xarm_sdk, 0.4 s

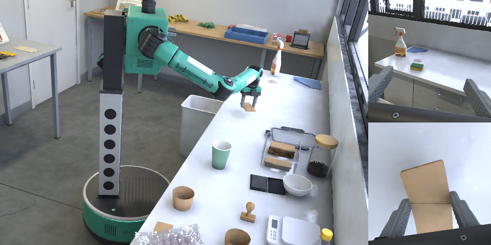R 667 -31 64, 0 1 -100, 99 11 0, 60. L 255 554 327, 100 -5 -7, -6 -100 -7, 110. Base. Camera -22 -2029 920, 14 89 -44, 99 -11 10
right.set_servo_cartesian([666.5, -31.4, 64.5, -179.9, -0.4, 96.1])
right.set_gripper_position(466)
left.set_servo_cartesian([255.2, 554.0, 327.1, -133.7, -84.1, -49.5])
left.set_gripper_position(850)
base.move(0.0, 0.0, 0.0)

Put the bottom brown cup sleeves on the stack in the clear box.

right.set_servo_cartesian([667.5, -31.3, 72.2, -179.7, -0.4, 96.0])
right.set_gripper_position(389)
left.set_servo_cartesian([255.4, 554.1, 327.0, -133.1, -84.0, -50.0])
base.move(0.0, 0.1, 0.0)
